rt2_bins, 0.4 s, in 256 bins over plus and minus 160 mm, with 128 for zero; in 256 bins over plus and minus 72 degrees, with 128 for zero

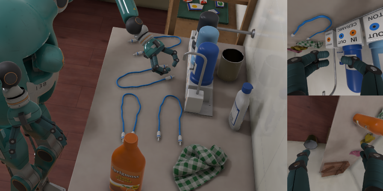R 346 -335 284, 41 -12 -90, 74 62 25, 126, tips 0 -75 146, 12 74 147, -12 74 147. L 505 342 128, 87 -21 -44, 29 95 11, 26, tips 0 22 130, 12 -21 131, -12 -21 131. Camera 862 -944 1309, -24 66 -71, 90 43 9

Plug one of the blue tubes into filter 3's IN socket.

0 128 128 128 128 128 128 0 128 128 128 128 128 128 128 128 128 116 149 102 126 173 159 203 128 128 128 128 128 128 128 128 128
